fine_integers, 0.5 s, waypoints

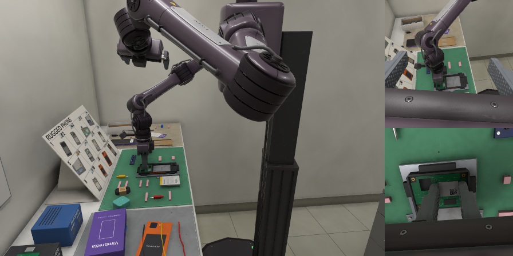R 457 -22 28, 1 0 -100, 24 -97 0, 25. L 352 174 494, 15 -88 -45, -99 -11 -13, 110. Base. Camera 100 932 562, 14 -93 -34, -99 -14 0
45654,-2228,2846,-31166,-3877,-142,2538,35196,17378,49388,16142,-15695,11239,11000,0,0,0

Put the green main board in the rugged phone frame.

45673,-2186,2800,-31150,-3878,-179,2293,35229,17400,49371,16146,-15706,11240,11000,1,1,1
